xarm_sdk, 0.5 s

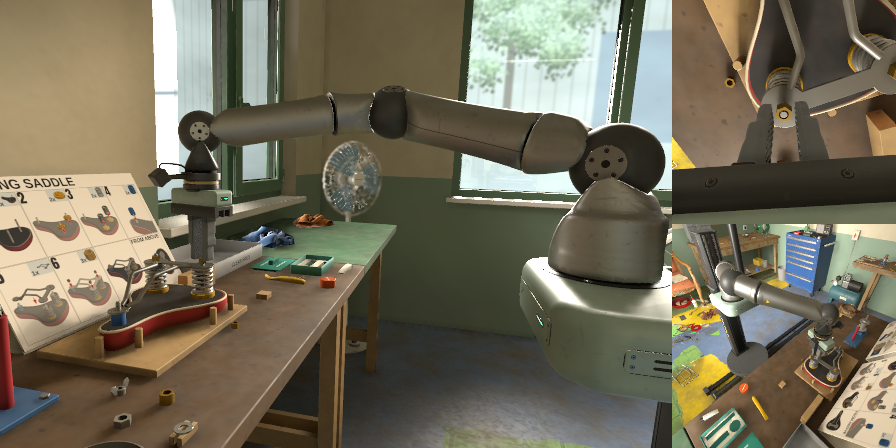R 709 -2 132, 0 0 -100, 97 -24 0, 18. Base. Camera 270 707 313, 24 -96 -15, -97 -25 3
arm.set_servo_cartesian([708.6, -1.9, 131.7, 180.0, 0.0, 76.0])
arm.set_gripper_position(141)
base.move(0.0, 0.0, 0.0)

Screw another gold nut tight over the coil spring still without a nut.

arm.set_servo_cartesian([708.4, -1.7, 131.4, 180.0, -0.1, 138.8])
base.move(0.0, 0.2, 0.0)
